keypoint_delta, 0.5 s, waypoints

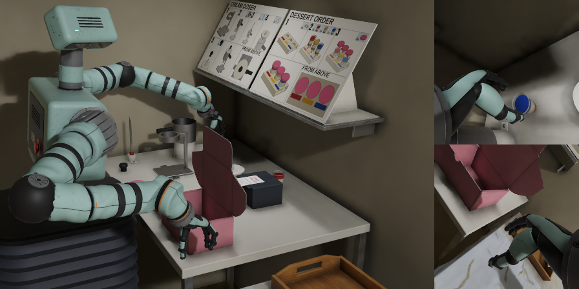R -46 676 1171, 0 100 0, 77 1 64, 64, tips 12 1 105, 18 77 105, 3 77 105. L 1 672 2029, 0 100 0, -56 0 -83, 60, tips 12 -3 105, 18 -75 106, 3 -76 105. Base. Camera 765, 0 33 94, 100 -1 0

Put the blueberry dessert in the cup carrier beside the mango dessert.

R501501499503499504496499498t500501500i500500500m500500500 L498536498508500511494500489t500493500i500505500m500509500 B500499500
